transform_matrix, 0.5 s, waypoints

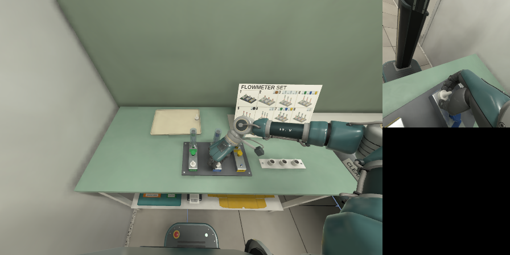R 385 -120 913, -1 -1 -100, -50 86 0, 20, tips 15 28 125, 24 63 125, 6 63 124, -10 43 56, -22 41 51. Base. Camera 130 -5 1478, 64 1 -77, 2 -100 0
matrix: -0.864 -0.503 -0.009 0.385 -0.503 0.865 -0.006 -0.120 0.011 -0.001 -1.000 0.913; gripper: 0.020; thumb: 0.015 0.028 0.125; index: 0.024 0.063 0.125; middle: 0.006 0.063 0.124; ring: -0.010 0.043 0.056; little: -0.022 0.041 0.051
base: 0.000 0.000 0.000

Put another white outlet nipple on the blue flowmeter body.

matrix: -0.984 -0.179 -0.007 0.385 -0.179 0.984 0.003 -0.117 0.006 0.004 -1.000 0.913; gripper: 0.028; thumb: 0.016 0.023 0.124; index: 0.024 0.070 0.125; middle: 0.006 0.068 0.124; little: -0.021 0.041 0.051
